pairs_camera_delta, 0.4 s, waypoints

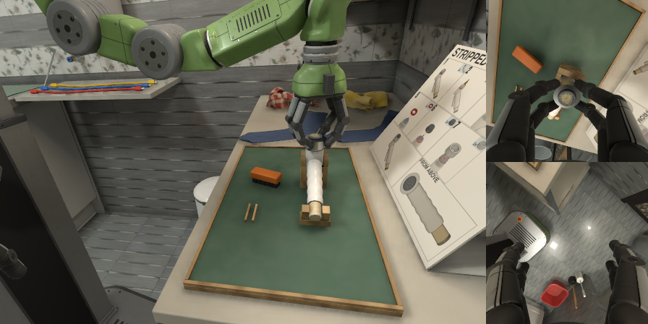R -232 148 233, 20 86 47, 44 35 -82, 126, tips 18 -74 147, 18 74 147, -18 74 147, -18 -74 147. L 146 -46 560, 7 88 47, 98 -13 11, 21, tips 19 18 146, 18 -19 146, -18 -19 145, -18 19 146. Base. Camera 360, -7 -88 -47

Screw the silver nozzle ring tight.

L: position x=+0 y=+0 z=+0 rotation rx=+3.8 ry=+43.6 rz=+23.1 grip=-14 thumb thumb_x=+0 thumb_y=-8 thumb_z=-3 index index_x=+0 index_y=+13 index_z=-5 middle middle_x=+0 middle_y=+11 middle_z=-4 ring ring_x=+0 ring_y=-12 ring_z=-4 | base forward=+0 left=+0 turn_left=+0.0
